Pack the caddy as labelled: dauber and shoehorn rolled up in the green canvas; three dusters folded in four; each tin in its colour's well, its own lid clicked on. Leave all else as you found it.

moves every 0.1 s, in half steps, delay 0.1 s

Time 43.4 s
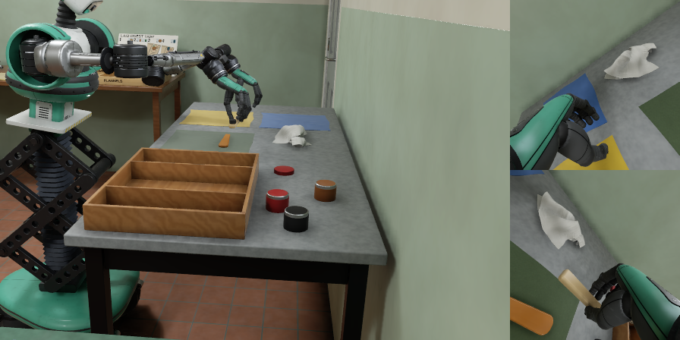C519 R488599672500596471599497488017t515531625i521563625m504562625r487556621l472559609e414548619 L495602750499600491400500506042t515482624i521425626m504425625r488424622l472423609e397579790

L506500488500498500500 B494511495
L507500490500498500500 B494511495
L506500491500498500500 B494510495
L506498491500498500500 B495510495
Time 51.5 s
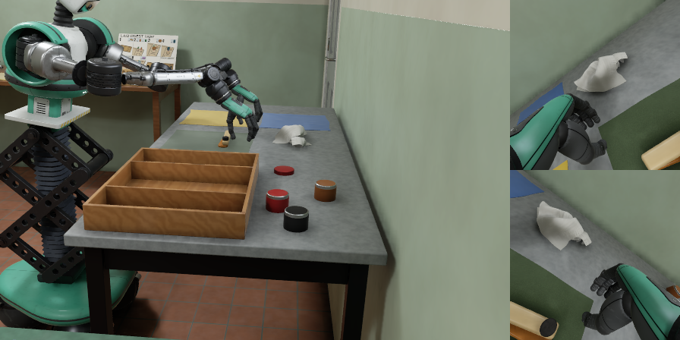C519 R493613663500600507600500493038t515520625i521573625m504573625r487574621l473576609e398559613 L497613721500600493400500507030t515476624i521431625m504431625r488430622l472428609e404582777

L498500501
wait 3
R500500503
hold
hold
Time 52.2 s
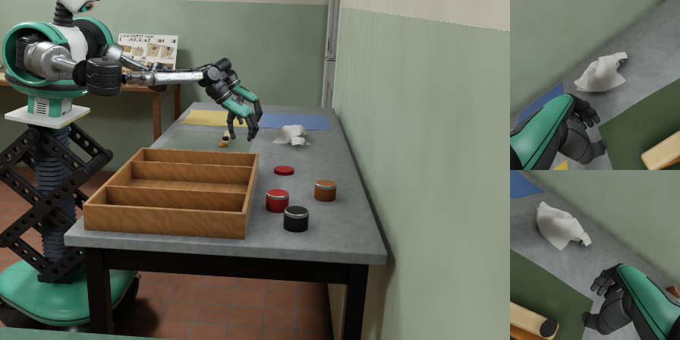C519 R493613664501600507600500493038t515520625i521573625m504573625r487574621l473576609e398559613 L497613722500600493400500507030t515476624i521431625m504431625r488430622l472428609e404582777

hold
R500504500i500499500r500499500 L499504498t500503500i500496500m500496500r500497500l500496500
R501510502 L500510497
R501518504 L501516494503500500500m500497500
R501522504 L500520493
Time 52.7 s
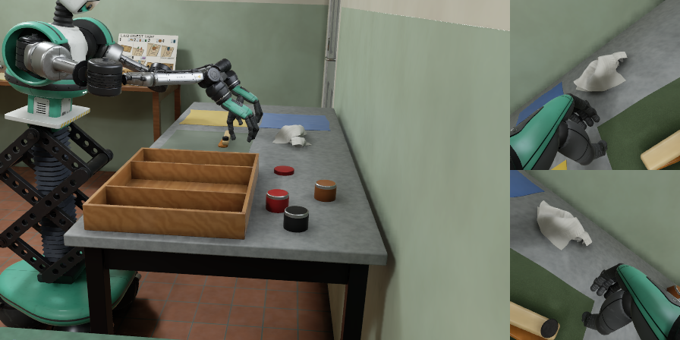C519 R493615664500600507600500493038t515520625i521573625m504573625r487573621l473576609e398560614 L497615721500600493400500506036t515478624i521428625m504427625r488427622l472425610e404583776

R500524503497500500500 L500522493
R500524503e503502505 L500522493
R501518504 L499518496503498500500
R501512502 L499512496
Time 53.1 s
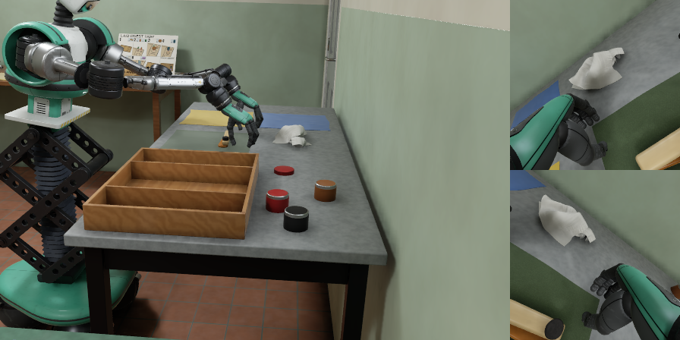C519 R493620665501600506600500493037t515520625i521572625m504573625r487573621l473576609e399561615 L497620720499600495400500506037t515479624i521427625m504427625r488427622l472424609e404585774

R500506500 L500504497
hold
hold
hold
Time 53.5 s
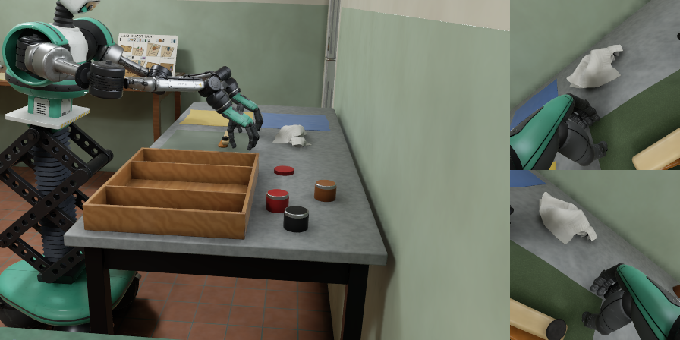C519 R493621665501600506600500493037t515520625i521572625m504573625r487573621l473576609e399561615 L497621719499600495400500506037t515479624i521427625m504427625r488427622l472424609e404585774

R500500500 L500500500
R500502500 L500502500
R498504501
R498504501 L500502500
R500504500 L500504500
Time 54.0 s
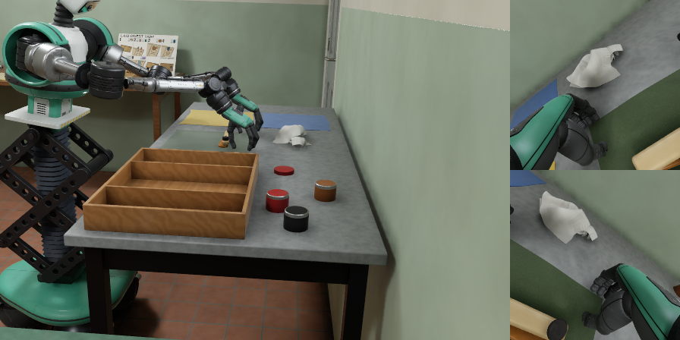C519 R493622665501600506600500493037t515520625i521572625m504573625r487573621l473576609e399562616 L497621719499600495400500506037t515479624i521427625m504427625r488427622l472424609e404585774

L499504498
R500502500 L499504498
R498502501 L498504501
R498504501 L498504501
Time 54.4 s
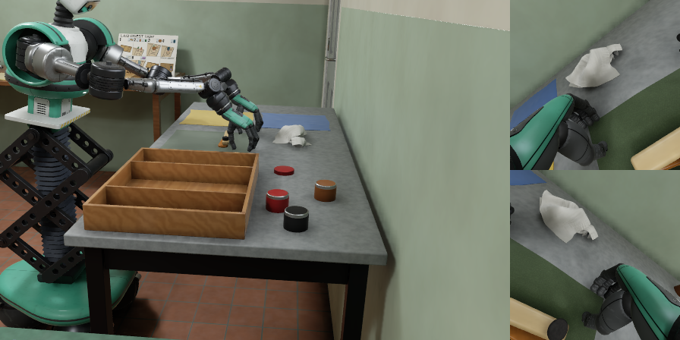C519 R493623665501600506600500493037t515520625i521572625m504573625r487573621l473576609e399562616 L497622719500600495400500506037t515479624i521427625m504427625r488427622l472424609e404585774

R500504500
R500504500 Lm500500501
hold
Rt499501499
L500506500
hold
R500504500m501500500
hold
Rt500504500i500495500m500496500r500496500l500495500 L498504501t500496500i500504500m500504500r500505500l500504500
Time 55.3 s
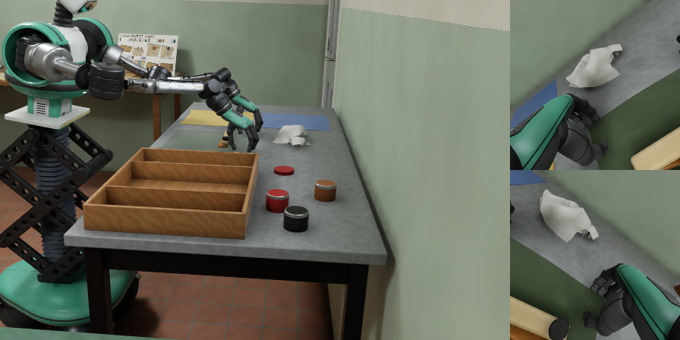C519 R493623665501600506600499493036t515521624i521572625m504572625r487573621l473575609e399562616 L497622719500600495400500506036t515479624i521427625m504428625r488427622l472424609e404585774

R497504500 L496506501
R496504501i500495500m500496500r500496500l500495500 L494506502t500496500i500504500m500504500r500505500l500504500
R494504499t500503500i500495500m500496500r500496500l500495500 L494504502t500497500i500504500m500504500r500505500l500505500
R494504499t500503500i500495500m500496500r500496500l500495500 L494504502t500497500i500504500r500505500l500505500
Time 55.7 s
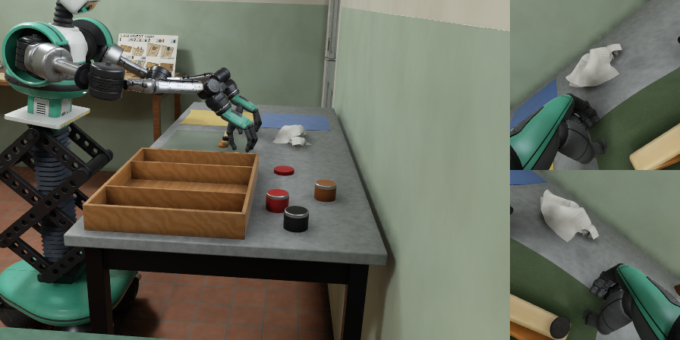C519 R492623665501600506600499493027t515525624i521566625m504568625r487568621l473569609e398562615 L496622719500600495400500506027t515474624i521432625m504433625r488433622l472429610e404586774

R493504500i500495500m500496501r500496500l500495500 L494504502t500497500i500504500m500504500r500505500l501506500
R493506500t500503501i500495500m500496501r500496500l500495500 L493504500t500497500i500504500m500503501r500506500l501506500
R493506500t500503501i500495500m500496501r500496500l500495500 L493506500t499497500i500504500m500503501r500505500l500506500
R494506499t500503500i500495500m500496500r500496500l500495500 L494506502t499497500i500504500m500504500r500506500l500506500
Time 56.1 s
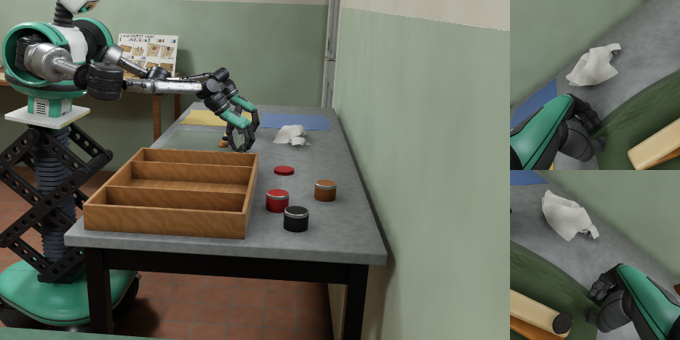C519 R491623665501600506600499494017t515529624i521560625m504562625r487563621l472563609e398562614 L495622719500600495400500506018t515470624i521437625m504438625r488440622l473437610e403586775

R494506499t500505500i500495500m500495500r500496500l500495500 L494506502t500497500i500504500m500504500r500506500l500506500
R493506500t500505500i500495500m500495500r500496500l500495500 L494504502t500497500i500504500r500506500l500506500
R493506500i500494500m500496500r500496500l500495500 L494506502t500497500i500504500m500503501r500506500l500506500
R494506499t500505500i500494500m500496500r500496500l500495500 Lt500497500i500504500m500503501r500506500l500506500
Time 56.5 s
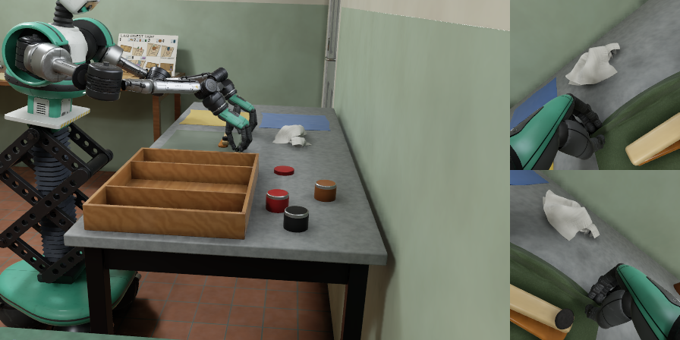C519 R490623665501600506600499493006t515534624i521554626m504556625r487558621l472557609e397562613 L493622719500600495400500506009t515466624i521442625m504442625r488447622l472445610e402587776

Rt500505500i500494499m500496500r500496500l500495500 Lt500497500i500505500m500503500r500506500l500506500
R499504498t500505500i500494498m500496500r500496500l500495500 L498506501t500496500i500505500m500504500
Rt500505500m500496501r500495500l500495500 Li500505500m500504501
Rt500506500i500496499m500496501r500495500 Lt500496501i500505500
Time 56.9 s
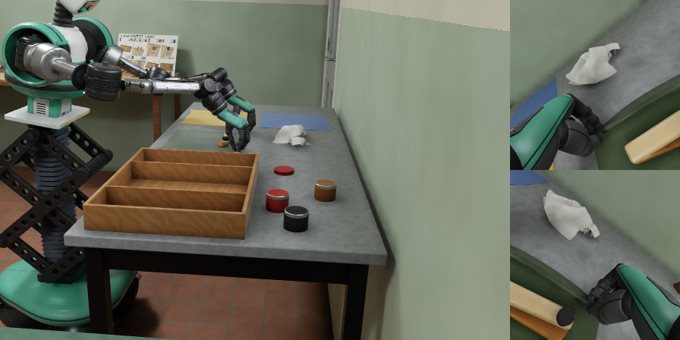C519 R490623665501600506600499493000t515537625i521551626m504550625r487552621l472550609e397562613 L493622719500600495400500506000t515463624i521448626m504448625r488453622l472450610e402587776

Rt500501499m500495500r500495500 Lt500496500i500505499m500504500
Rt501515495i499492497m500497498r501495500 Lt500494500i500505499m500504501
Rt503528488i498485493m500494496 Lt500493499m500504500
Rt504537482i498481491m501493495 Lt501485495i499509497m500502499
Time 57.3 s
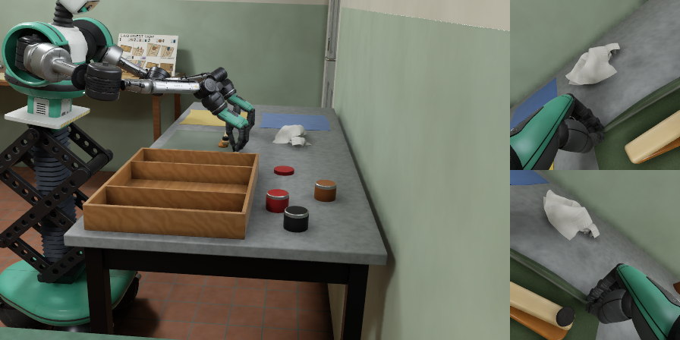C519 R490623665501600506600499493000t515538625i521551626m504548625r488547621l472549609e397562613 L493621719500600495400500506000t515463626i521448626m504451626r488453622l472451610e402587776

R502506499 Lt503472488i498516493m500506496
Lt504463482i497521490m501508495
Lt504464482i497521490
hold
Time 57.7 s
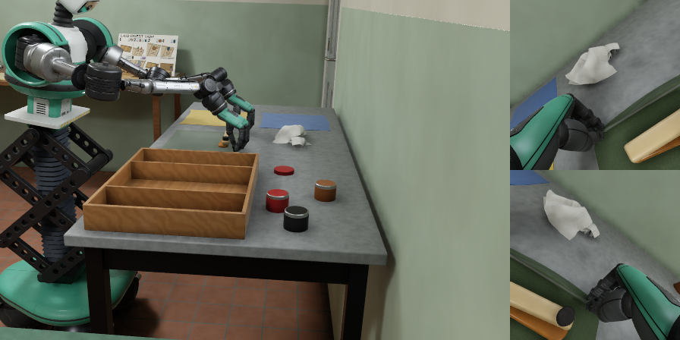C519 R490623665501600506600499493000t515540625i521551626m505549625r488546621l472549609e397562613 L493622719500600495400500506000t516460625i523448626m505451625r488453622l472451610e402587776

L501506502m500509495
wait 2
L501506502500500500500
R499500498499498498500 L500502503499500498500
R499496498 L500498503500500497500
R496490498498500494500 L497490502499500496500
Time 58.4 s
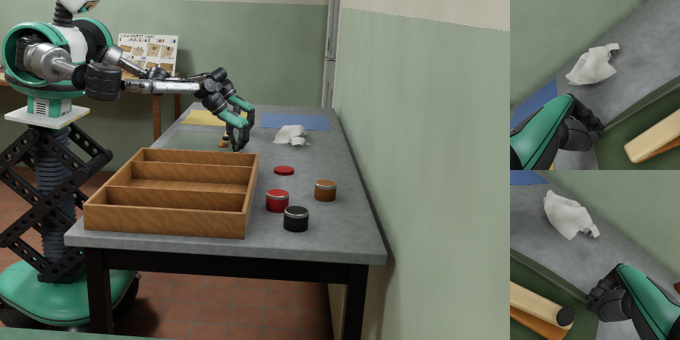C519 R490623665501600505600499494000t515540625i521551626m505549625r488546621l472549609e397562613 L493622719501600495400501506000t515460625i522448626m505450625r488453622l472451610e402587777

R493482497499500491500 L491482501499500491500
R489478498500500490500 L490480503499500488500
R487480499499500488500 L490480503499500488500
R486484500499500488500 L487482502499500488500
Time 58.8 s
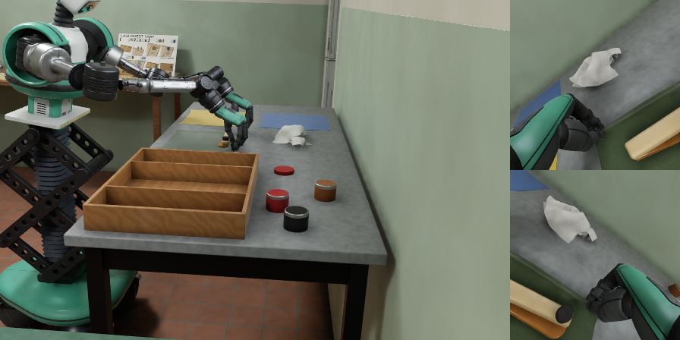C519 R488618665509599505599491494000t515540625i521551626m505549625r488546621l472549609e395562609 L491618719508599494401509506000t515460625i522448626m505450625r488453622l472451610e400588780

R484486502499500488500 L485486503499500488500
R483486500499500488500 L484486502499500488500
R483488500499500488500 L481486501499500488500
R484490502499500491500 L484490502500500490500
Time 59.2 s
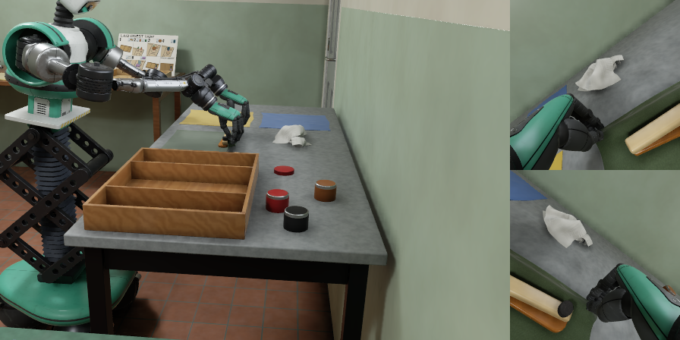C519 R485615665518598504598482494000t515540625i521551626m505549625r488546621l472549609e392562605 L488615720517598493402517506000t515460625i522448626m505450625r488453622l472451610e397591785

R487494499500500493500 L488494501500500493500
hold
L498498501
R500498500
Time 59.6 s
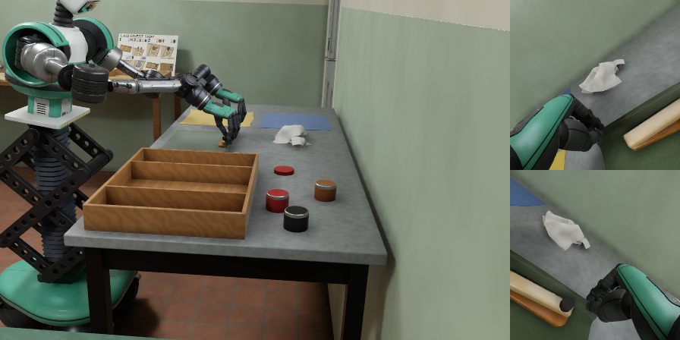C519 R484615665521598504598479494000t515540625i521551626m505549625r488546621l472549609e391562603 L487614720520598493402521506000t515460625i522448626m505450625r488453622l472451610e395591786

R500498500
hold
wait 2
R494498499500500497500 L496498498500500497500
R490496500500500493500 L492496499500500493500
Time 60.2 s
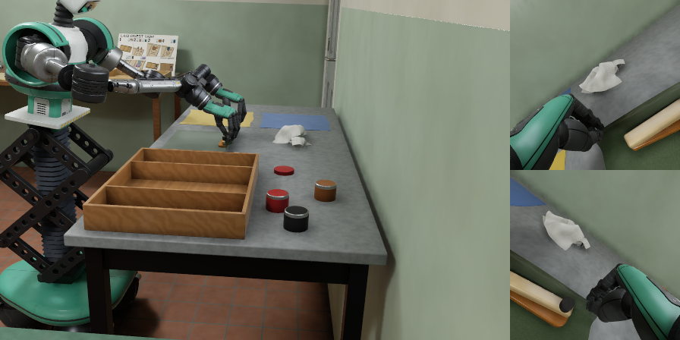C519 R484614666521598504598479494000t515540625i521551626m505549625r488546621l472549609e390562603 L487614720520598493402521506000t515460625i522448626m505450625r488453622l472451610e395591786

R486494500499500488500e489498488 L486494500501500487500
R482494503500500486500 L481494501501500484500
R480496502500500483500 L478496501500500483500
R477500502500500483500 L477500499500500483500
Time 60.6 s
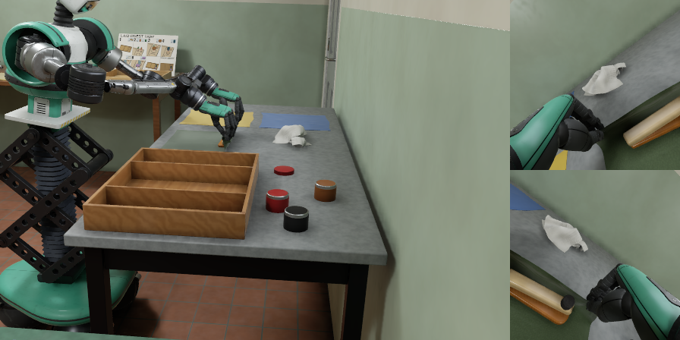C519 R480613666532595503595469494000t515540625i521551626m505549625r488546621l472549609e387563600 L484612720531595493405531506000t515460625i522448626m505450625r488453622l472451610e391593790

R478502503498500484500 L478500501500500483500
R480502502498500484500 L478502501498500484500
R481506504498500484500 L480506502498500484500
R480508502498500484500 L481508501498500484500
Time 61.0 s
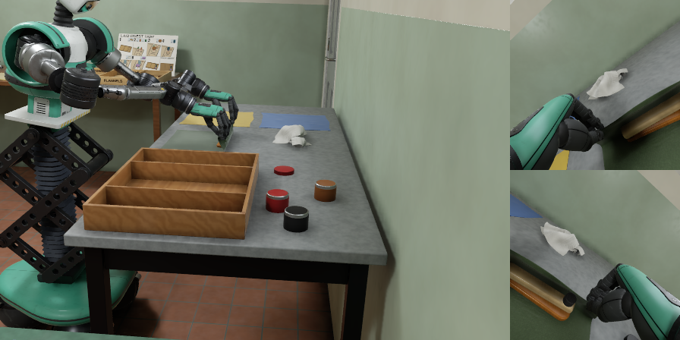C519 R477613666542591502591459495000t515540625i521551626m505549625r488546621l472549609e384566598 L480613720541591493409542506000t515460625i522448626m505450625r488453622l472451610e386597793

R481510501500500486500 L483510500500500486500e479508515
R482510503501500487500 L483510500499500488500
R487508502500500490500 L487508502500500490500
R491508501500500493500 L490506500500500493500
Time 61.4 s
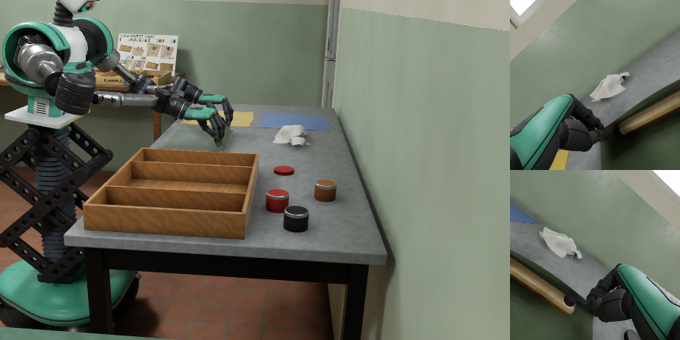C519 R473615667551586502586449495000t515540625i521551626m505549625r488546621l472549609e381569596 L477614720550586492414551505000t515460625i522448626m505450625r488453622l472451610e382598796

R496502501
L498502501
hold
R500500500
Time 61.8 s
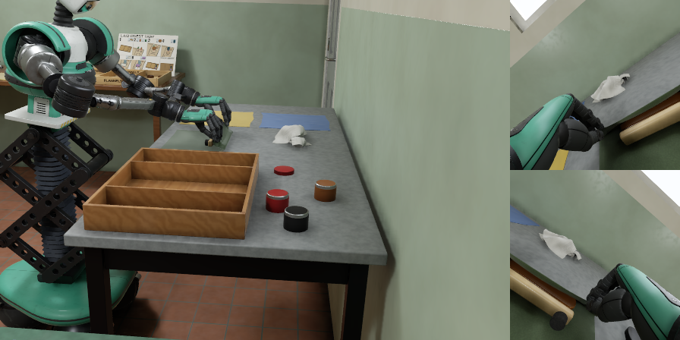C519 R473616667553585502585447495000t515540625i521551626m505549625r488546621l472549609e381570596 L476615720552585492415553505000t515460625i522448626m505450625r488453622l472451610e381599796

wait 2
R496498501 L496498501
R491498501 L493498500
R488498501e499492496 L487496499499500498500
R484498502 L483496500
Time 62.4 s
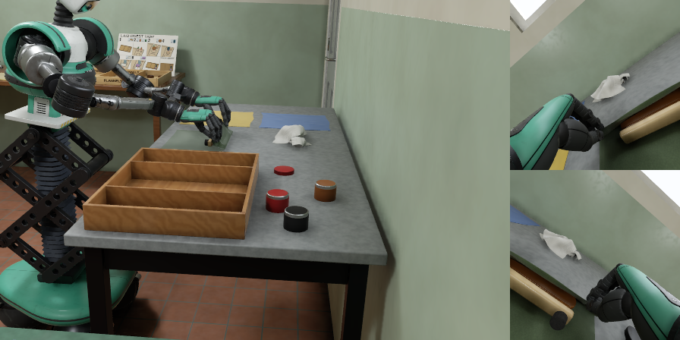C519 R471616667553585502585447495000t515540625i521551626m505549625r488546621l472549609e381569596 L475615720552585492415553505000t515460625i522448626m505450625r488453622l472451610e380599797

R483498500 L482496503
R481498501 L484496502
R483500500 L483498500
R484500502 L481500501
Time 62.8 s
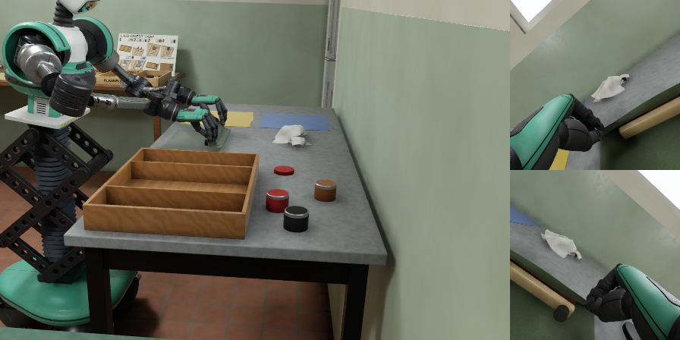C519 R468615667553585502585447495000t515540625i521551626m505549625r488546621l472549609e379569594 L471614720553585491415553505000t515460625i522448626m505450625r488453622l472451610e378599798

R484502502 L481502501
R481502501 L484502502
R481502501 L483502500
R483502500 L481502501
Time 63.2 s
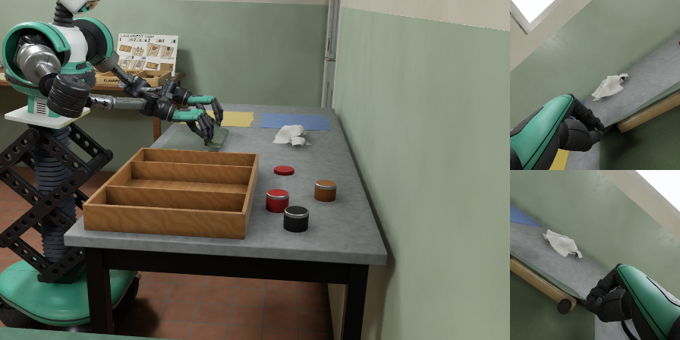C519 R464616667553585502585447495000t515540625i521551626m505549625r488546621l472549609e378570593 L467615721553585491415553505000t515460625i522448626m505450625r488453622l472451610e376600799

R484504502 L483502500
R484504502 L484504502
R486504500 L487506502
R490504500499500498500 L491504501
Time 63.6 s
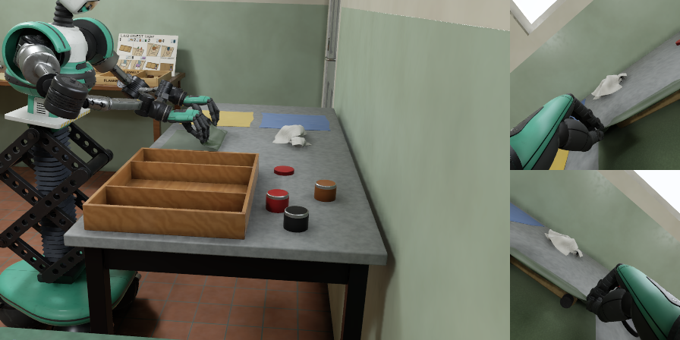C519 R461617667553585502585447495000t515540625i521551626m505549625r488546621l472549609e377570593 L464616721553585491415553505000t515460625i522448626m505450625r488453622l472451610e374600800

R496502501 L496500501
R498500501
L500500500
hold
hold
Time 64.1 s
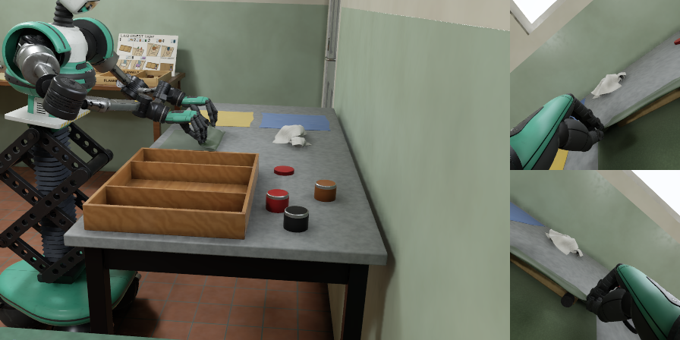C519 R460617667553585502585447495000t515540625i521551626m505549625r488546621l472549609e376571593 L463616721553585491415553505000t515460625i522448626m505450625r488453622l472451610e374600801

R496502501502500499500 L496502501500500497500
R493504500502500496500 L493504500501500494500e495498506
R490504500501500494500 L490506500
R491504501 L490504500499500496500
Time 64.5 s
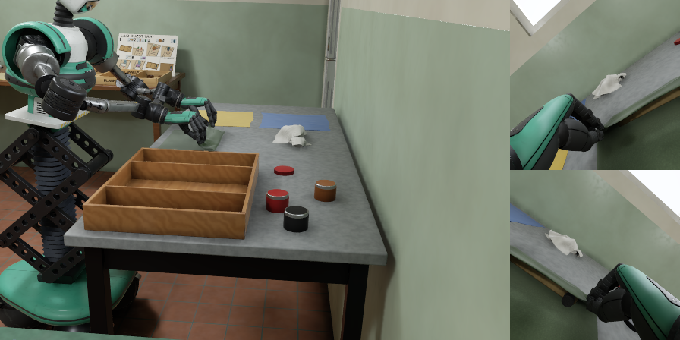C519 R459618668555583502583445495000t515540625i521551626m505549625r488546621l472549609e375572592 L462617721555583492417555505000t515460625i522448626m505450625r488453622l472451610e373600801

L493504500
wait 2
R499500498t504534483r499501500l500501500
Rt503524489i499488494m499498497r499506501l499505501 Lt502477489i498513494m499503497r499495500l499496500
Rt501503497i500505500m499510500r499513501l499515501 Lt500497497i499496500m499491500r499488500l498488501
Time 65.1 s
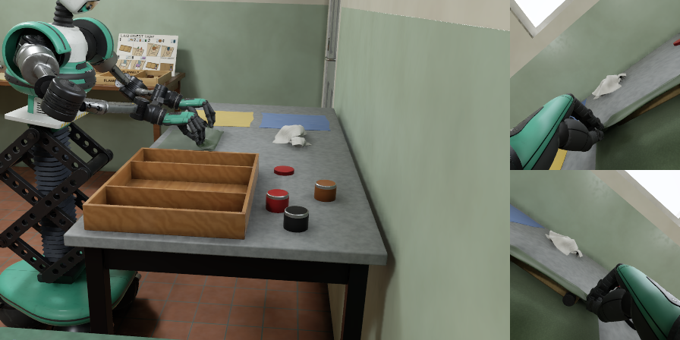C519 R458618668556583502583445495000t515540625i521552626m505549625r487548622l472550609e375572592 L461617721556583491417556505000t515459625i522448626m505450625r487452622l472450610e372601802

Rt500488500i500513500m499517501r500515501l500517501 Lt500512499i499487499m499487500r499481500l500481500
Rt500484500i501515500m500516501r500515500l501515499 Lt500516500i499485500m500487500r500483501
R500498500t500484501i501513499m500511501 Lt500517501i499487499m500488501r501490500l501492499
Rt500493500i500505499m500504500l501504499 Lt500507501i500495500m500494501l501497499
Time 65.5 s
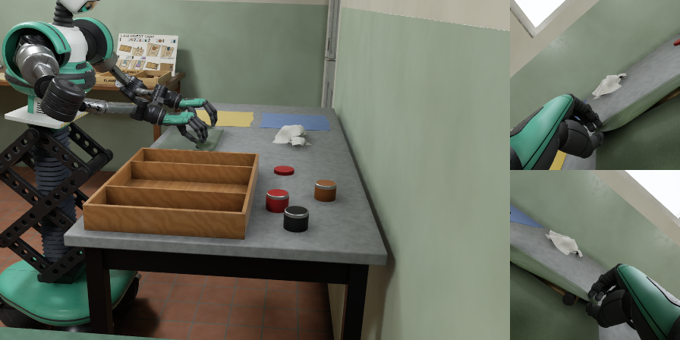C519 R458618668556583502583445495021t515529624i521565626m504565625r487564622l472567610e375572592 L461617721556583491417556505019t515470624i521435626m504437624r487434622l472432610e372601802

Rt500499500m500501500
Ri500499500 Lt500499500
Ll500499500
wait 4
R499500496499500498500 L501500504
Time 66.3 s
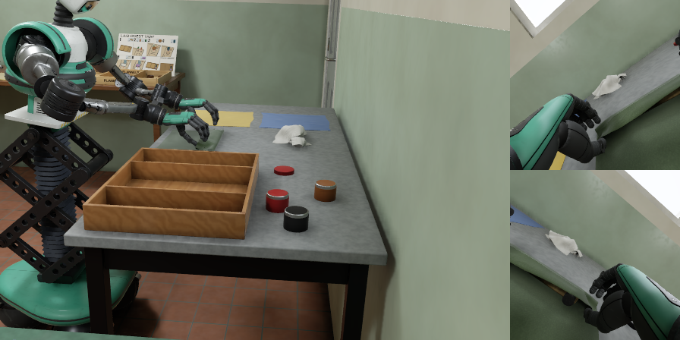C519 R458618668556583502583445495026t515526624i521567625m504568625r487567622l473570609e375572592 L461617721556583491417556505026t515474624i521432626m504433625r488432622l472430609e372601802

R499500491 L501498509
R497498485 L500498514
R497496482 L500496517
R497496482 L499496520501502502500
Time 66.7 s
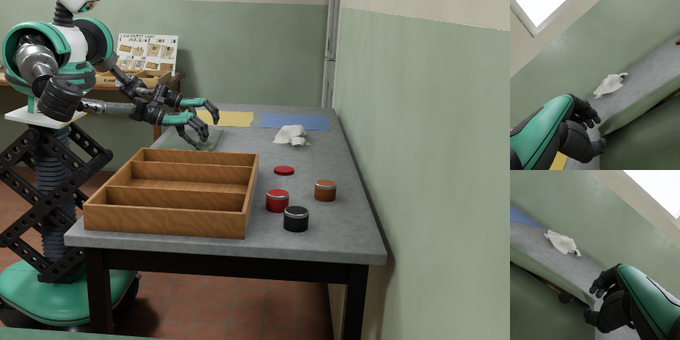C519 R458618665556583502583444495026t515526624i521567625m504568625r487567622l473570609e373571590 L462617724556583491418556505026t515474624i521432626m504433625r488432622l472430609e371599804

R499496481500500503500 L501494519501502504500
R501492480500500507500e492480489 L504492519500500507500
R503488480501500512500 L505488518501500512500
R503486483501500512500 L506486515501500512500
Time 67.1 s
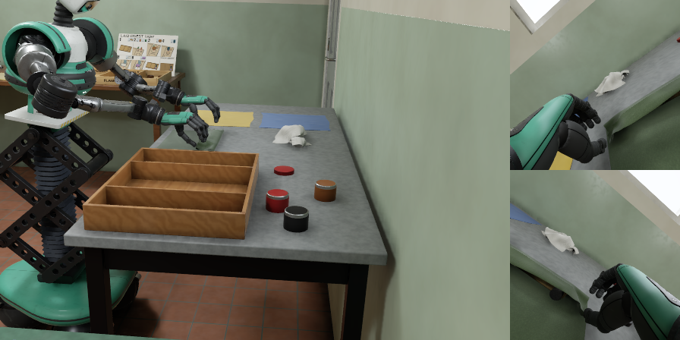C519 R458616661552585502585448495026t515526624i521567625m504568625r487567622l473570609e371568588 L462616728551586491415552506026t515474624i521432626m504433625r488432622l472430609e371596807

R504484488501500512500 L506482513501500512500
R505482487500500510500 L505482511501500512500
R504482488500500510500 L505482511501500509500
R503486490501500509500 L504486509500500507500
